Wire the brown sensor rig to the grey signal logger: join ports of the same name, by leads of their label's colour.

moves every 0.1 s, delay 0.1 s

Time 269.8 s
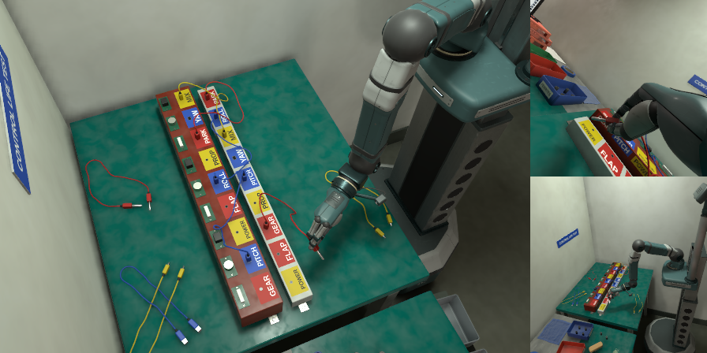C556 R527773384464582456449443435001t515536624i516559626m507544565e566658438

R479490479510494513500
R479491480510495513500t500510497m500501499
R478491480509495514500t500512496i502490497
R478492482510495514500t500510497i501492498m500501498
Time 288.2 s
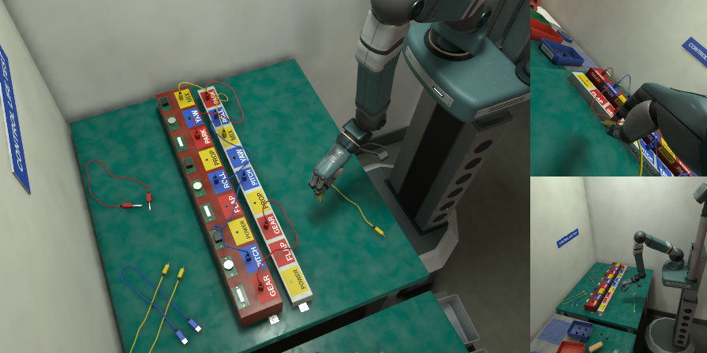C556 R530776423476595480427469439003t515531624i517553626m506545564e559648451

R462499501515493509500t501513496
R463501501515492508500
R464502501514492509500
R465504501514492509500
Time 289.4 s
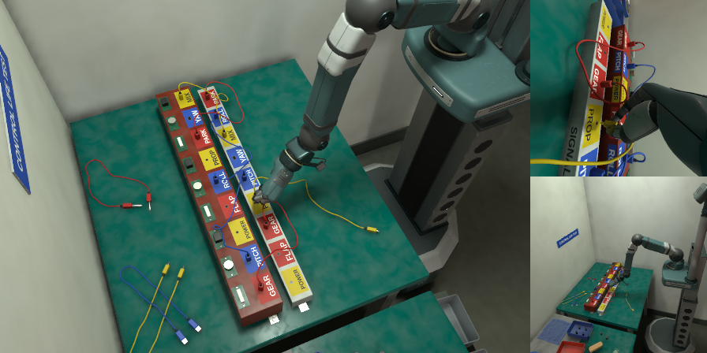C556 R491786425443580518466497406002t515532624i516553626m506545563e549657457

Rt500506499i501493498
Rm500500501
Ri501492497
Rt501508498i501491497
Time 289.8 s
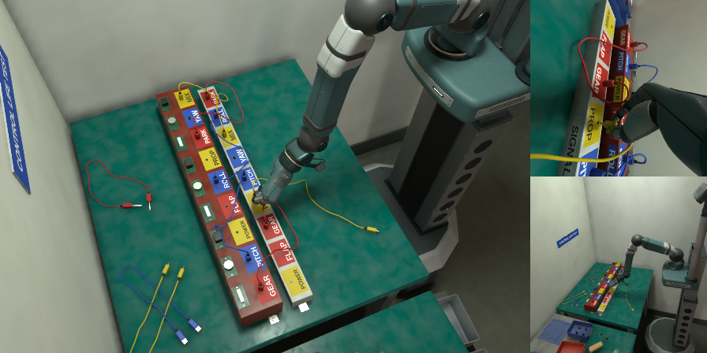C556 R491787425443580518467498406003t515531624i516553626m506545563e549658457

R501502501499500502500
R501504501499500504500
R501505501
R500504500500500501500
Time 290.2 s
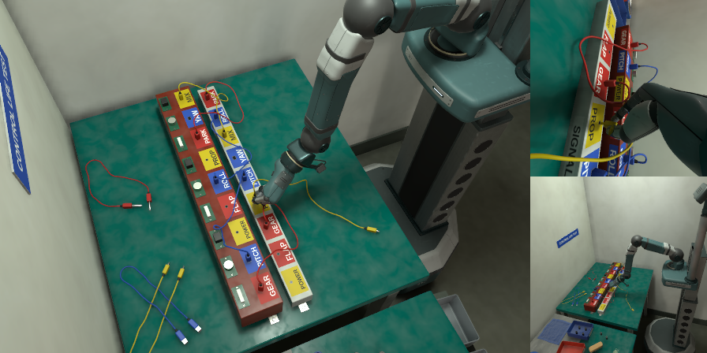C556 R491788425440578517467496406003t515531625i516553626m506545564e548660457

R500502498500500500500
R501501497
R503501499
R503500502500500500500
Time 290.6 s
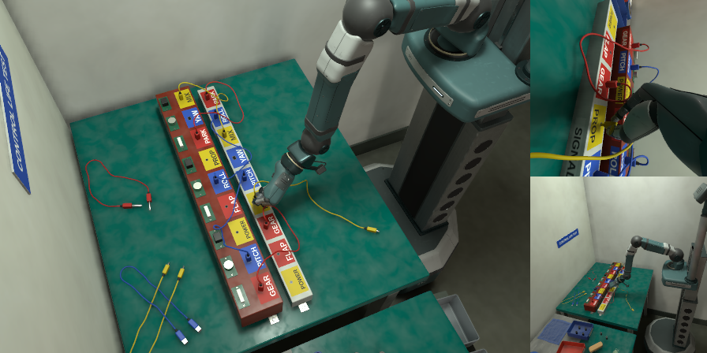C556 R492789425440578517468495406003t514531624i516553626m506545564e548661456

R501500505
R498501505500501500500
R496501503
R495501500t501509498
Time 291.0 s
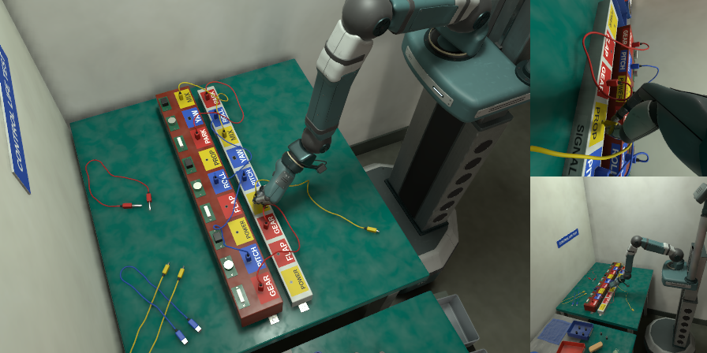C556 R492789426440578517467495406003t515531625i516553626m506545564e548661457

R496501497t501510497i502489496
R499501495500499500500t501512497i502488496
R502501495t501513496i502487495m500500499
R504501497500499500500t502514496i503485495
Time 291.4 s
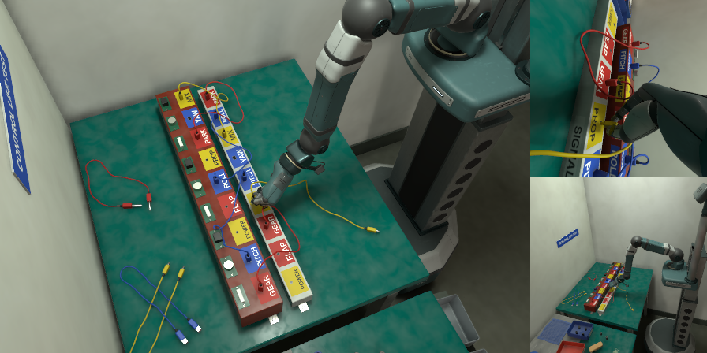C556 R491789425440578517467495406003t514532624i516553626m506545564e548661456

R505501500i503486495
R503501503t502509498i501491497
R501502505500501500500t503510498i500489496
R499502506t502511497i500487495
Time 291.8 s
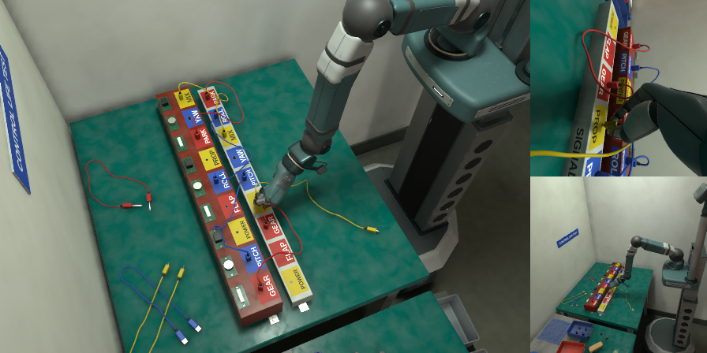C556 R492789425440578517468495405002t513532624i517553626m506545563e548661456

R496502504t503513497i502486495
R495503500t503515496i503484494
R496503498t502516495i503483493
R499503497
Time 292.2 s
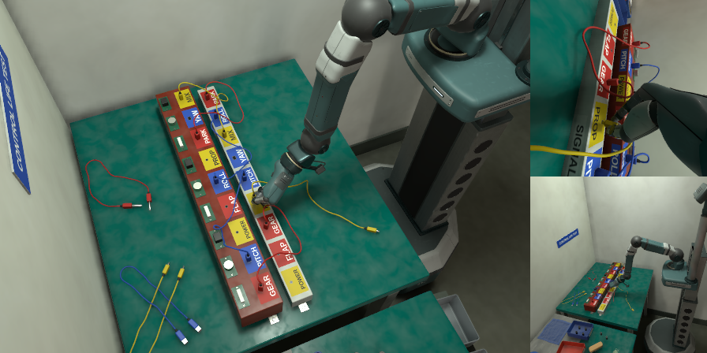C556 R491789426440578517467495406002t514532625i517553626m506545563e547662456

R502504499
R503503501i503484494
hold
R500503501
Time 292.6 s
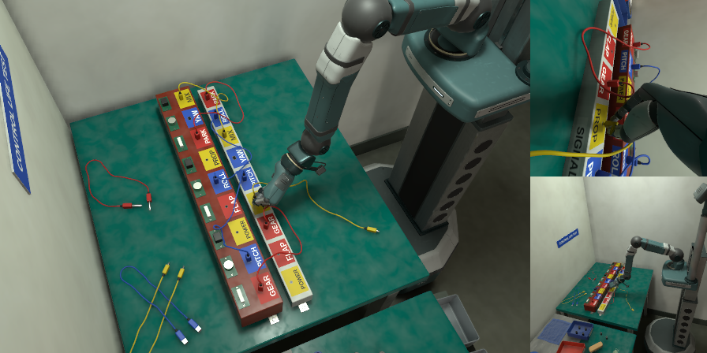C556 R491790425440578517467495406001t513533624i519553626m506545563e547662456

hold
hold
R500503502500501499500
R500503503495504499500
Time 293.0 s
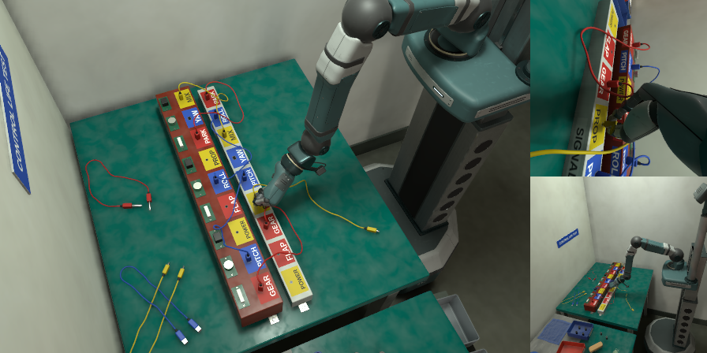C556 R491790425440578516467495406000t513533624i522552626m506545563e547662456

R499502503490508499500t503513496i497486494
R498502503489509497500i497487495
R497502503490509493500t504512497
R497500502492510490500i502487495
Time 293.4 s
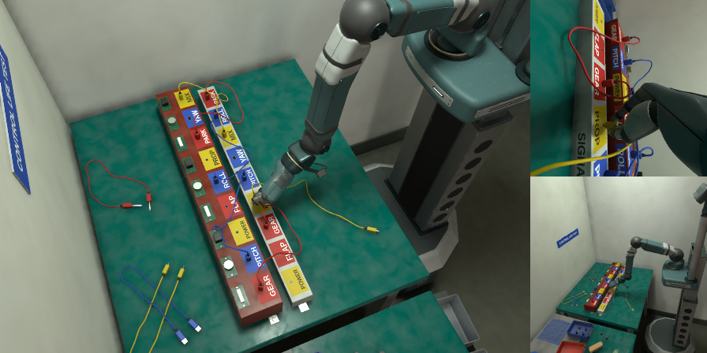C556 R491790425444582512457483411002t511532624i517552626m506545563e547663457

R497500501492510489500t505512497
R497501501492510489500i502488496
R497501502492511489500i501490497
R498501502492511489500
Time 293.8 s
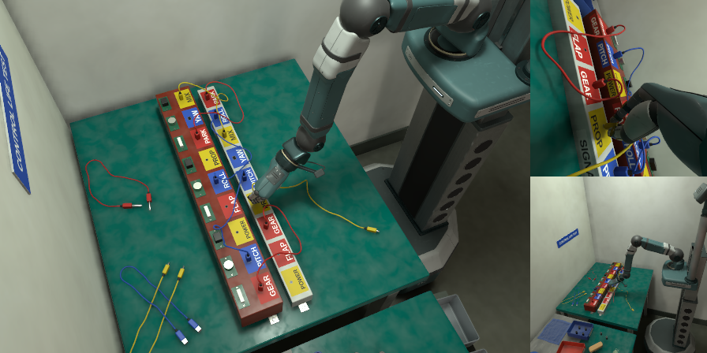C556 R491790425458590509443481420002t511531625i518550625m506545563e547661458

R498501502493510490500
R498501501495507494500
hold
hold
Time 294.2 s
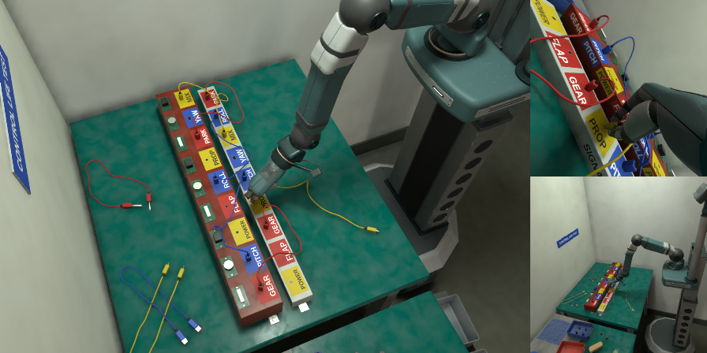C556 R490790426471596505430482431002t511532624i517552626m506545563e546660460

R501503500t506515496i502486495
R502506500t507522493i503479491
R502508500t507525492i504476489
R502510500t508525491
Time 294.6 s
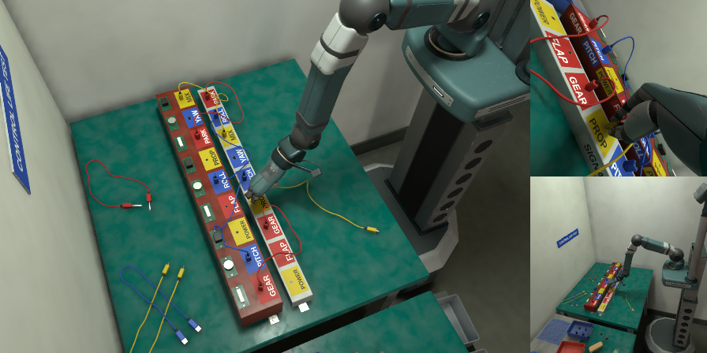C556 R490790426470595504430481431000t510533624i518551626m506545563e546660460

R501510500
R500509499t508524492
R501509499
R503509499501499499500
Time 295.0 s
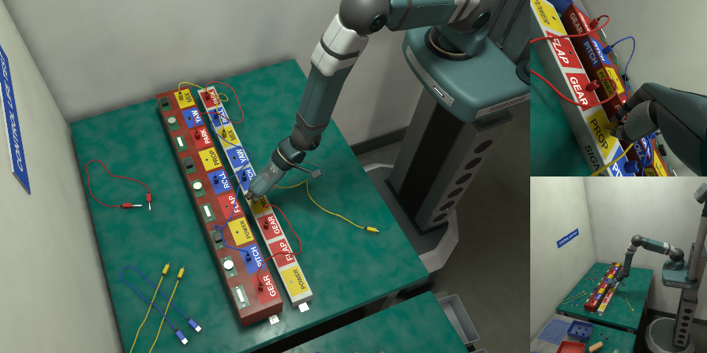C556 R490790425470595504430481431000t508534624i517551626m506545563e546661459

R504509500
R504508502
R502507503500501499500
R501507504
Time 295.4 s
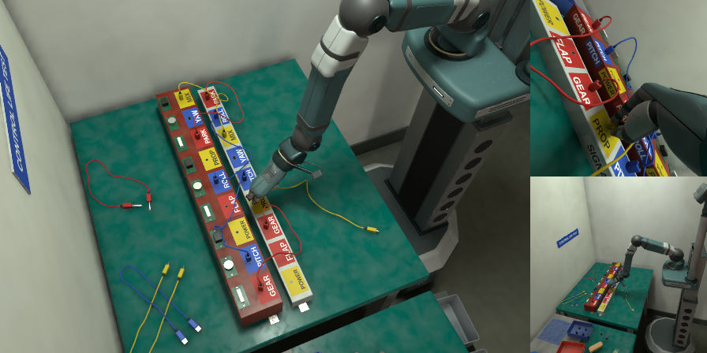C556 R491791425470595504431481430000t507534623i517552626m506545563e546661459

R500507504
R499507503
R499507502
R500508501
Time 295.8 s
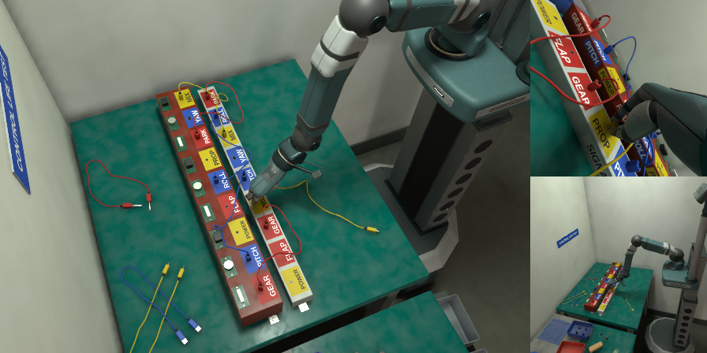C556 R491791426470595504430481431000t508534624i517552626m506545563e546661459

R501508501
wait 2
R500509502t511522492
R500510502
Rt509522492i504475488
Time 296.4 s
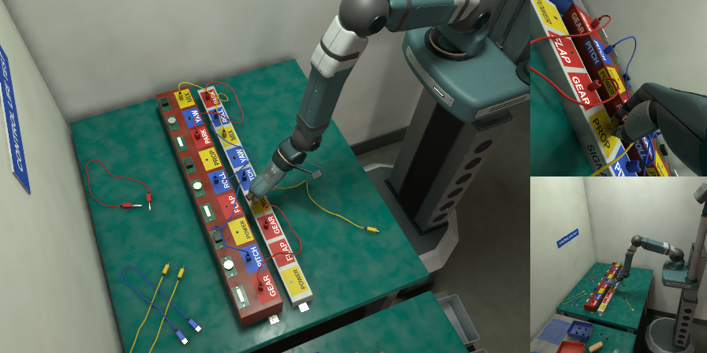C556 R491791425470595504430481431000t508534623i517552626m506545563e546661459

hold
R501506501
R501501500t507517495i502481492
Rt502506499i500493498
R501502500t500499500i499501500
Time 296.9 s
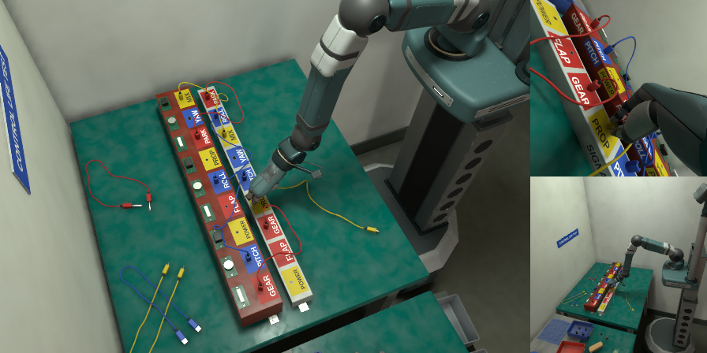C556 R491791425471596504430482431000t508534623i518552626m506545563e546661459

Rt499497500i499503500
R500502500t500495500i499506501
Rt505488500i499517499m500499505
Rt506490501i497520499m500499503
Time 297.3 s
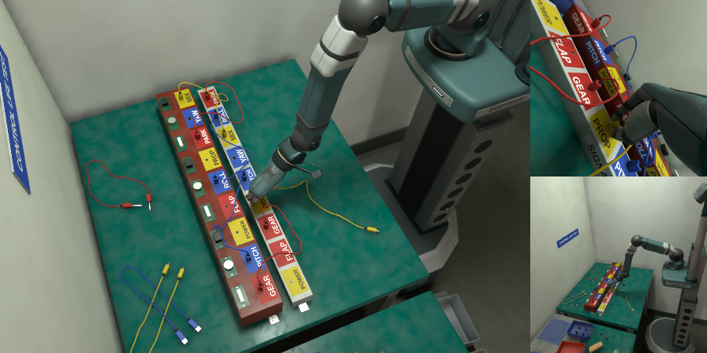C556 R491791425471596504430482431004t507531624i517555626m506545563e546661459

Rt506497500i498510498m500499507
Rt504502500i499501499
Ri500496500m500500506
Rm500500505
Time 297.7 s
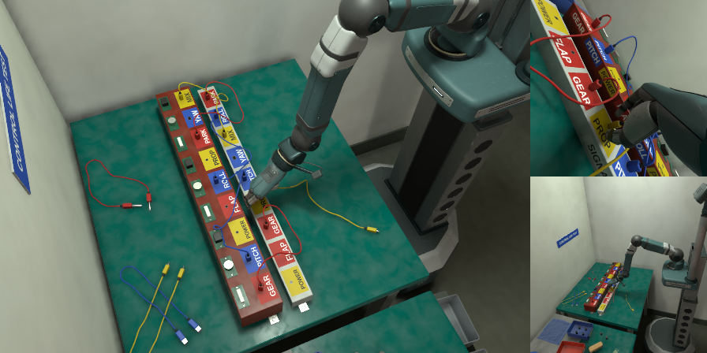C556 R491791425471596504430482431017t514525624i515570625m506543570e546661459

Rm500500503
R500499500m500501503
R501493500500499500500
R503485499m500501502
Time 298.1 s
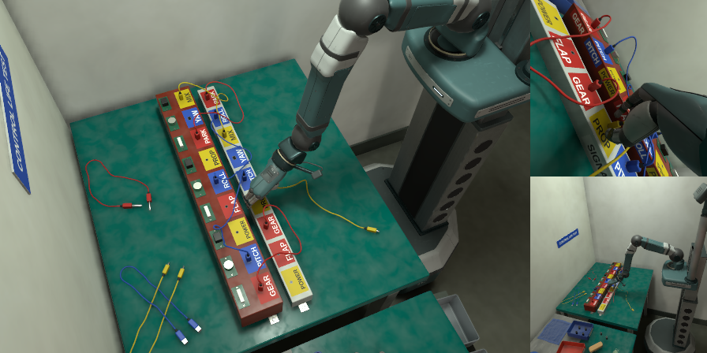C556 R491791425471596504430482431015t514526624i515568625m506543574e546661459

R504476499
R505471499500499500500m500500499
R506470499m500500499
R505473500
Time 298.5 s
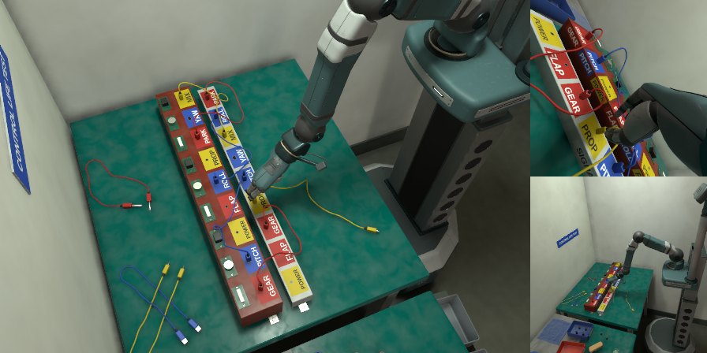C556 R493780425471595504431482430015t514526624i515568625m506544575e550652460

R503483500
hold
hold
hold
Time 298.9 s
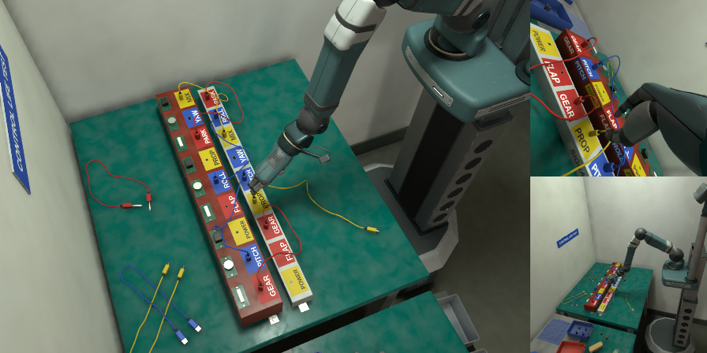C556 R494774425471596504431482430015t514526624i515568625m506544574e553646462

R512492498501498499500
R525486496502496498500
R539490494502494498500
R549497492502493497500
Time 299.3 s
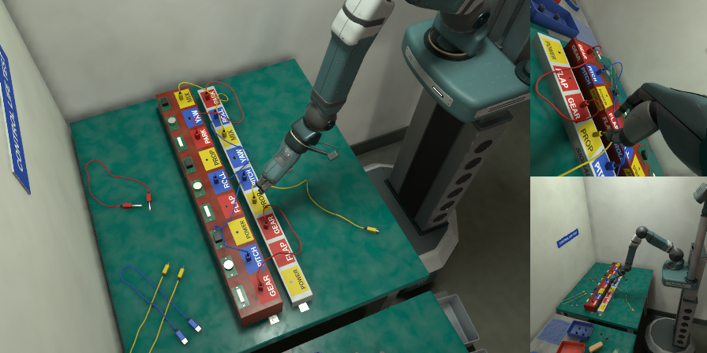C556 R499771424472596505433484427015t514526624i515568625m506544574e556641462

R552503491502492497500
R553507491502491497500
R554510492503490497500
R553511491502489498500
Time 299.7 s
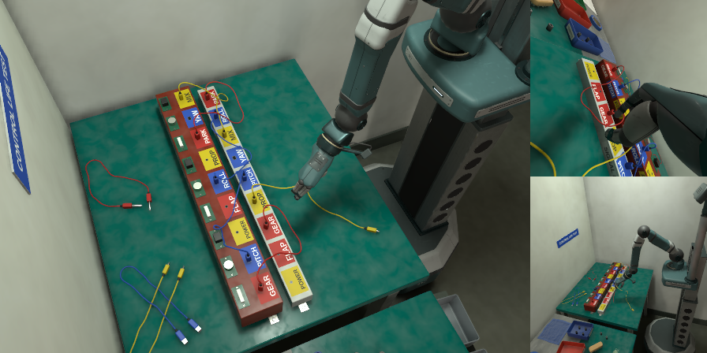C556 R524772421475597504444489418015t514526624i515568625m506544574e564637457

R553512490502489498500
R553514491502489497500
R553516491502488498500
R552518491503487498500
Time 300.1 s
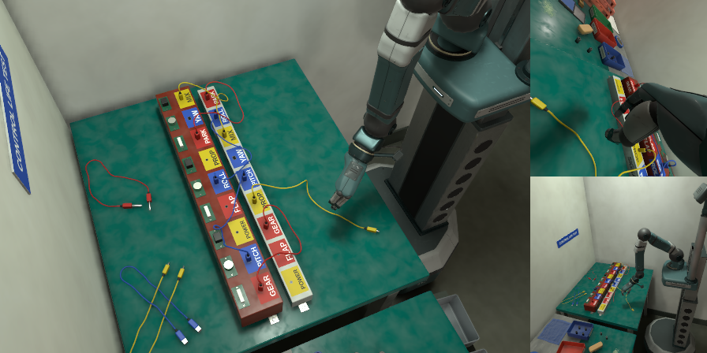C556 R547778418477597504458494409015t514526624i515568625m506544574e570639448

R550521492503487498500
R545522492502488498500
R536524493502491498500
R525523495502494498500
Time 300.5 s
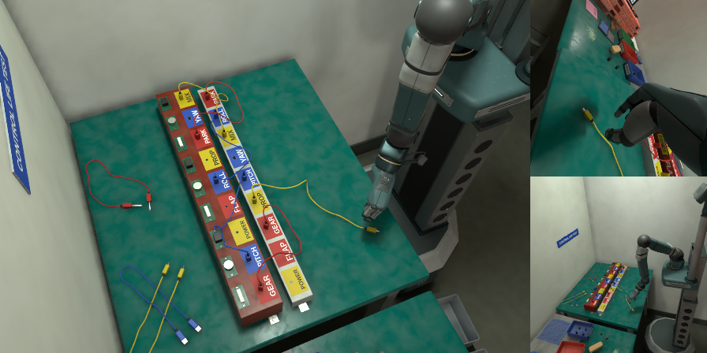C556 R567787415479598504475498403015t514526624i515568625m506544574e578646437

R513514497501496499500
hold
hold
hold
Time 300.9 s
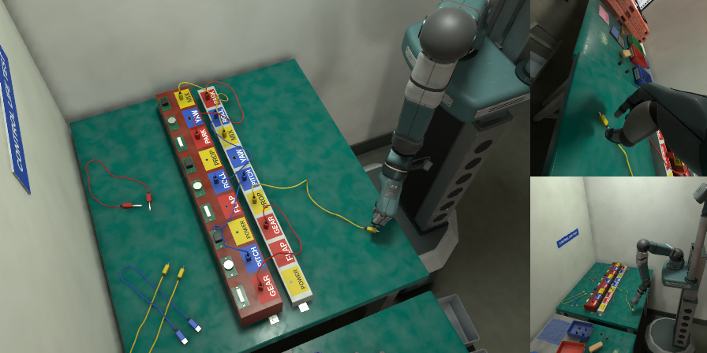C556 R572792414479598504480500402015t514526624i515568625m506544574e580652432

hold
R500500500
R499504498
R497510494
R496515493
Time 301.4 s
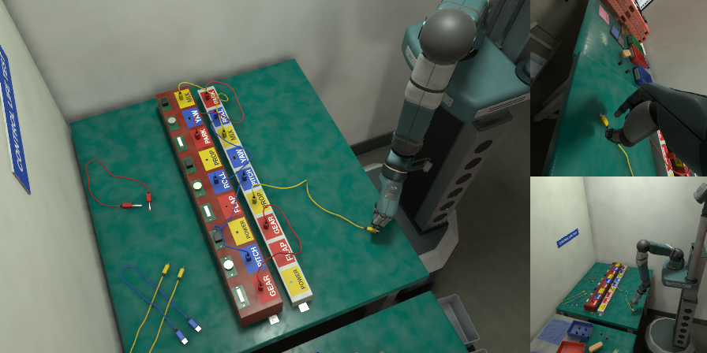C556 R572793413479598504480500402015t514526624i515568625m506544574e580653431

R497518495500501500500
R498517497
R499515498
R500510499500500500500
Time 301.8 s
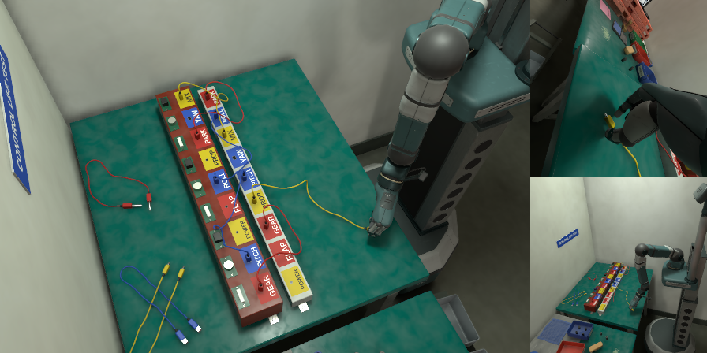C556 R571801411480598504479500402015t514526624i515568625m506544574e579660429

R500504500
Ri500501500
Rt501504500i501496500
Ri500496500
hold
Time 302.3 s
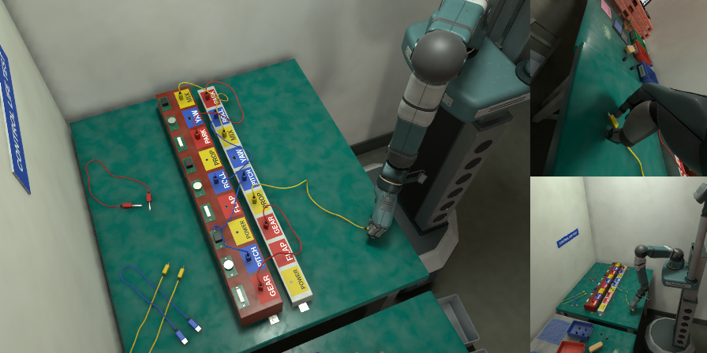C556 R570802411480598504479500402015t514526624i515567625m506544574e578663428

Rt500503500i500495500
Rt500503501i501494500
Ri501494500
Rt500503500i501492499
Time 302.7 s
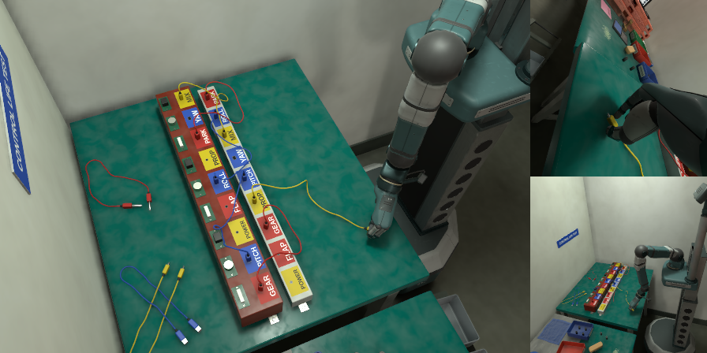C556 R571802410480598504479500402010t515530624i515565626m506544574e579662428

Rt500505500i501491499
Rt500506500i501491499
Rt500505500i501491499
Rt500505500i502490499
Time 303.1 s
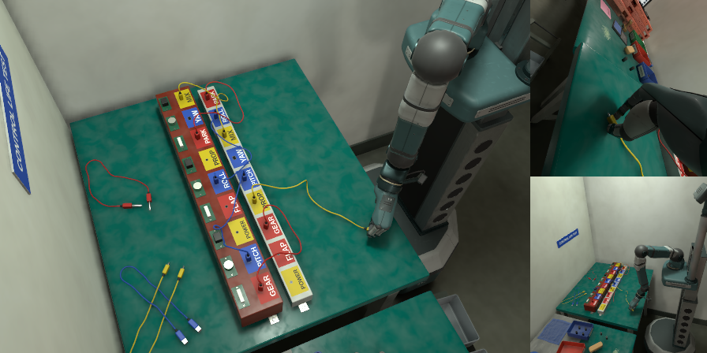C556 R570802410480598504479499402004t515534625i515563627m506544574e579662428

Rt500501499i502489498
Rt500504498i502490497
Rt501506498i502489496m500500497
R500503503501501499500
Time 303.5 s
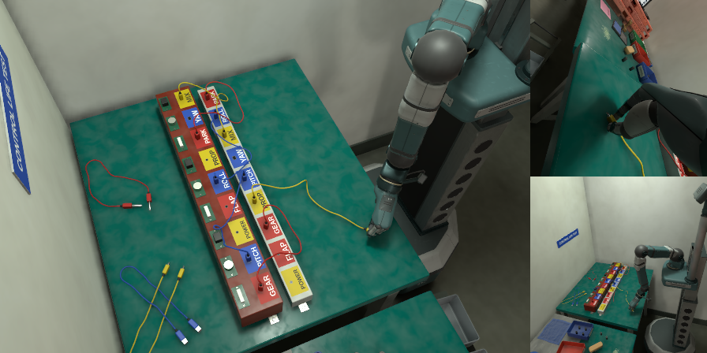C556 R570802410480598503479499402000t515537625i515561628m506544574e579662428

R499503503500506495500t501507498m500500497
R499503503498512491500i501489497m500500497
R498503503497515490500m500500497
R498504503497515490500
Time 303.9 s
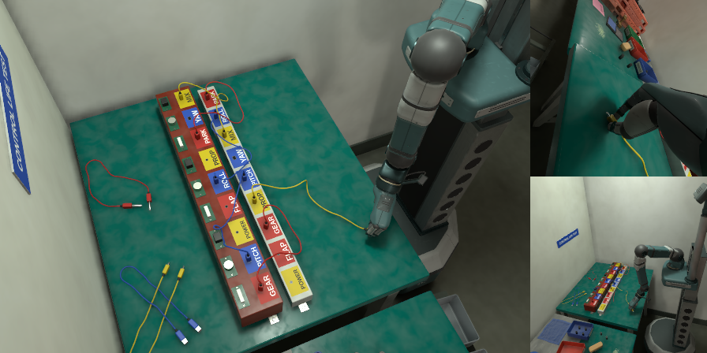C556 R570802410484599503473499404000t515538624i516560627m506544571e578662428

R497504503497516490500m500500497
R497504504496516490500
R497505504496516490500
R497505505496516491500
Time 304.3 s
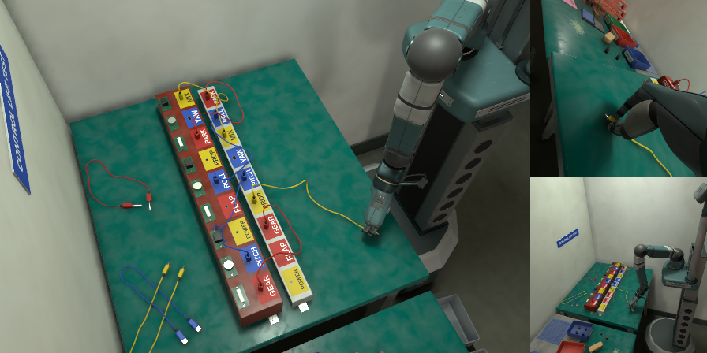C556 R570802410501600498449498414000t514537624i516558626m506544567e576663429

R498505505495515491500i501492498
R498505505494515491500
R498505505493516492500
R498505506492515492500t505507499i501493498
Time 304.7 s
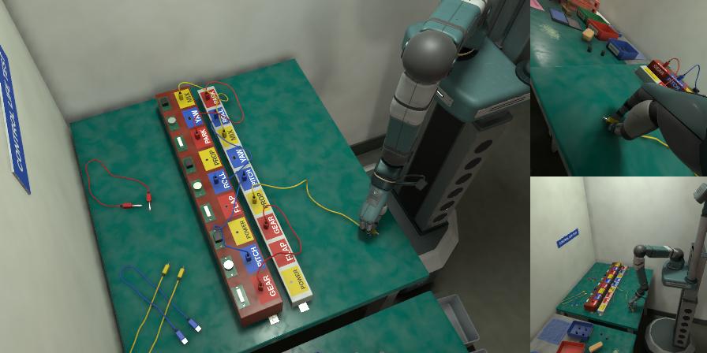C556 R570802410511599489433499426000t513536624i516558626m506544567e574664429

R499505505492515492500
R499506505491515492500
R500506505490514493500
R500507504489513493500t503505499i501490497
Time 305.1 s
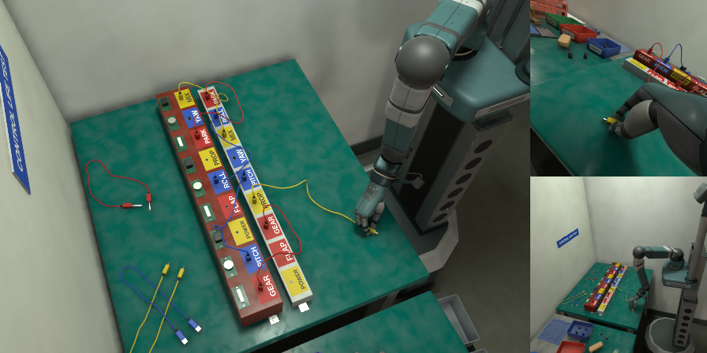C556 R570802411519594471417499445000t513538624i516559627m506544567e572668429

R500507504488513493500
R500507504487513493500
R501508503487512494500
R501508503486511495500
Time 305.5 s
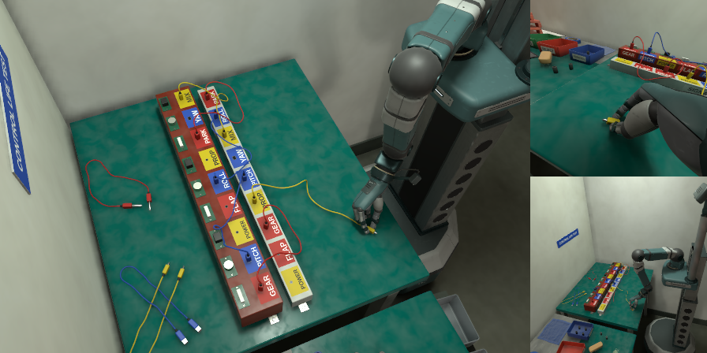C556 R570802412520585451408500462000t512539624i516560627m506544567e570675429

R501508503485510495500
R500509503484510495500
R500509502484509496500
R500509501483508496500
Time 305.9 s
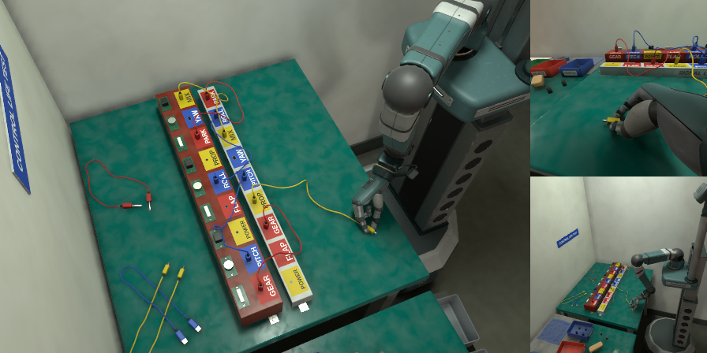C556 R570802412517570431403500476000t513540624i516561627m506544567e569687428

R500508501483507497500
R500507502484506497500
R500506501490503498500
hold
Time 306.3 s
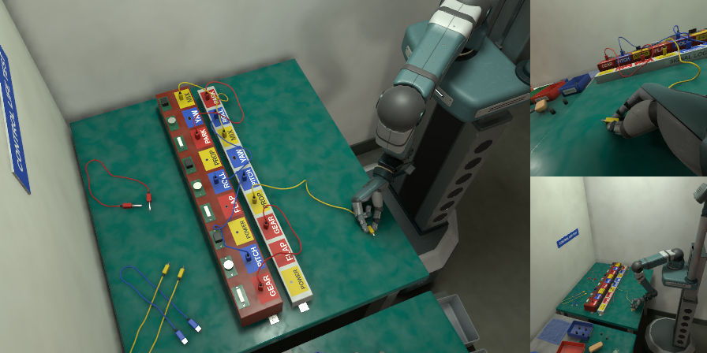C556 R570803412512550414401500486000t516538625i516559627m506544567e569702429

R500504499500500499500
hold
hold
R501502499t499508497i501489497
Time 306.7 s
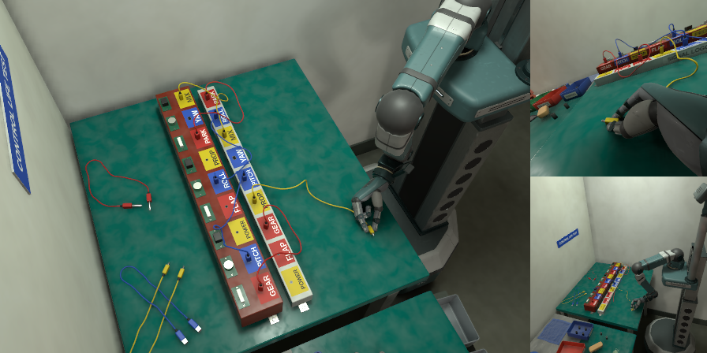C556 R570803412511546412401500487000t517537625i516559627m506544567e570704429

R501500499t499512496i502486495m500501498
R500497500
R500493500i502486495m500500497
R500487500t501511496i502488496m500500498
